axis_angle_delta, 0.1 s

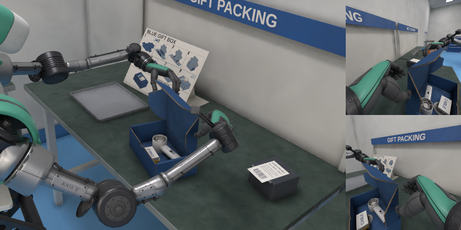R 651 -138 200, -5 70 -72, 84 42 35, 47, tips 15 16 125, 21 77 125, 4 78 125, -13 78 122, -28 80 109. L 676 133 198, -17 -68 -72, -75 56 -36, 46, tips 15 -16 124, 21 -77 126, 4 -78 125, -13 -78 122, -27 -80 109. Base. Camera 12 -933 817, 48 73 -49, 85 -52 6

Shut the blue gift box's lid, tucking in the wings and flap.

right position: 0.1 1.8 0.0; rotation: 0.48 -0.57 -0.67 0.4; gripper: 4.7; thumb: 0.0 0.0 0.0; index: 0.0 0.1 0.0; middle: 0.0 0.0 0.0; little: 0.0 -0.1 0.0
left position: -0.2 -1.7 -0.1; rotation: -0.84 0.17 0.51 0.1; gripper: 4.6; thumb: 0.0 0.1 0.0; index: 0.0 0.0 0.0; middle: 0.0 0.0 0.0; ring: 0.0 -0.1 0.0; little: 0.0 0.0 0.0
base: 0.0 0.0 0.0
